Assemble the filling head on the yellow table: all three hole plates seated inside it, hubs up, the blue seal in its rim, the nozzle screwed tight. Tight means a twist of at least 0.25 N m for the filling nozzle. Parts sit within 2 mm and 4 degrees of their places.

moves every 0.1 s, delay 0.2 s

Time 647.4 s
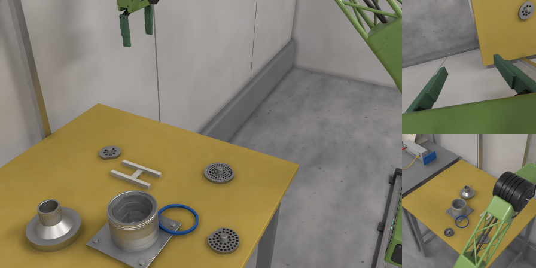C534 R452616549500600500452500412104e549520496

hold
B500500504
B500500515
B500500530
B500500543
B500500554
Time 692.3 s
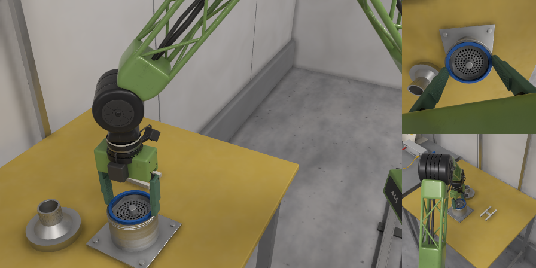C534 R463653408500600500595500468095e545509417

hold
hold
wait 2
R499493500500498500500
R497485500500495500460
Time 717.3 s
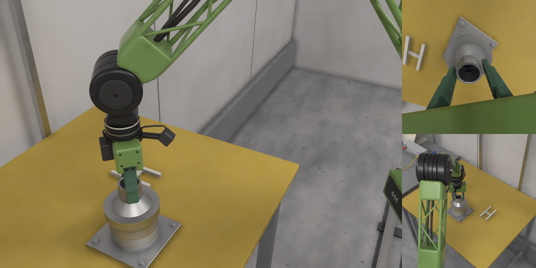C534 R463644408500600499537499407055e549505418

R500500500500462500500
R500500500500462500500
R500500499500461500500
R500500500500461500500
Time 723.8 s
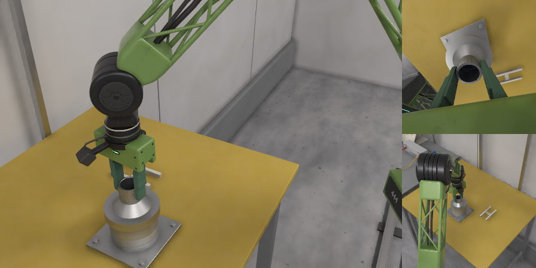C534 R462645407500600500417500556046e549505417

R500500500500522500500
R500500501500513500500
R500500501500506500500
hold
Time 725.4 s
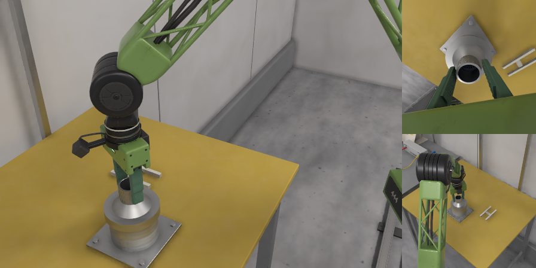C534 R462645408500600500436500577055e549505418

R501500500500461500500
R500500500500461500500
R499500500500461500500
R500500500500462500500
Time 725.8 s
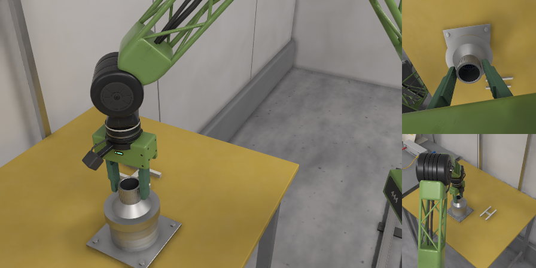C534 R463645408500600500404500528055e549505418

R500500500500462500500
R500500500500461500500
R500500500500461499500
R500500500500461499500
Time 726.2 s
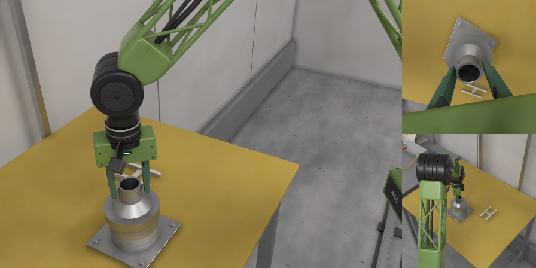C534 R463645408500600500405500469055e549505418

R500500500500461500500
R500500500500462500500
R500500500500465500500
R500500500499470500500
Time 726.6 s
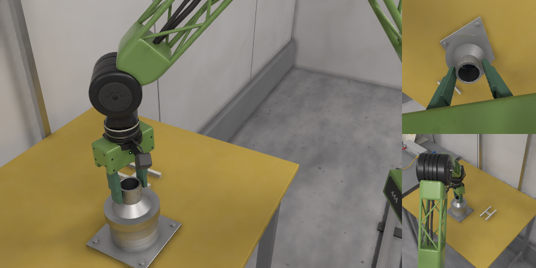C534 R463645408500600500440500420055e549505417

R500500500499479500500
R500500500500488500500
R500500500500494500500
hold
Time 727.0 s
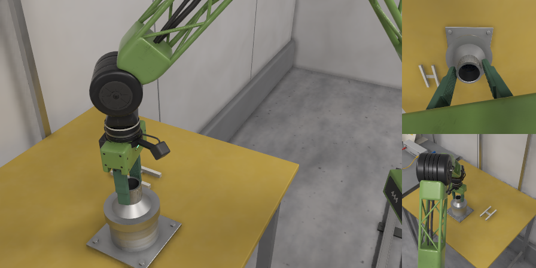C534 R463645408500600500478500402055e549505418

hold
R500501500501500500460
R500500500501500500460
R500500500500500500460
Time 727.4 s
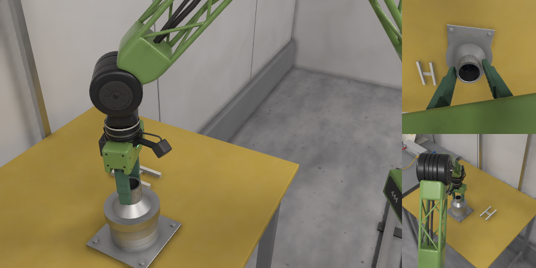C534 R463645408500600499486499401055e549505418

R500500500499500500490
R500500500500500500490
R500500500500507500490
R500500500500518500500
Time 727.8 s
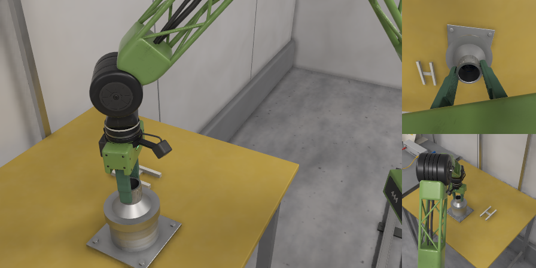C534 R463645408500600500486500401046e549505418

R500500500500528500500
R500500500500535500500
R500500500500539500500
R500500500500539500500
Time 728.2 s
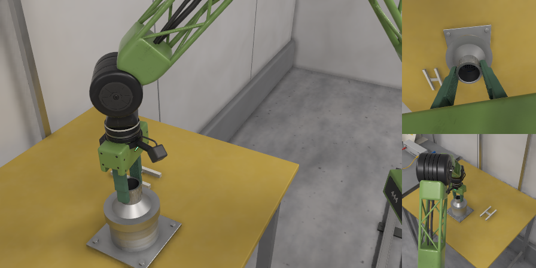C534 R463645407500600500461500408046e549505418

R500500500500539500500
R500500500500540500500
R500500500500539500500
R500500500500537500500
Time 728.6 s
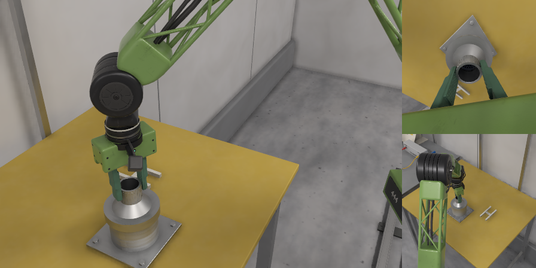C534 R463645407500600500420500440046e549505418

R500500500500534500500
R500500500500530500500
R500500500500527500500
R500500500500524500500
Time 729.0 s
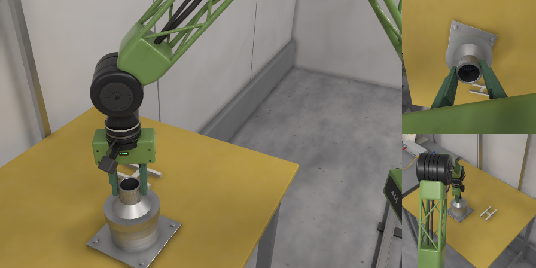C534 R463645407500600500400500501046e549505418

R500500500500521499500
R500500500500519499500
R500500500500518500500
R500500500500516500500
